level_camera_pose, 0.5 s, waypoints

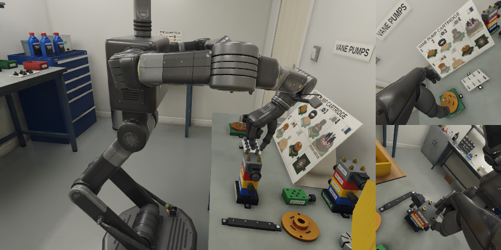R 235 343 615, 0 100 0, -98 0 -21, 7, tips 15 31 124, 16 63 126, 6 43 74, -10 40 66, -21 39 60. L 265 283 1035, 0 100 0, -99 0 11, 72, tips 15 -3 125, 23 -90 126, 6 -91 126, -10 -40 66, -22 -39 59. Base. Camera 530, 2 41 91, 100 -4 0
R559586404500600500402500479007t500500500i500500500m500500500r500500500l500500500 L566571509500600500401500511072t500500500i500500500m500500500r500500500l500500500 B500500500

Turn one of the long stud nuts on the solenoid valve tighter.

R559590404500600500407500464007m500501499 L566571509500600500401500511073t500501500
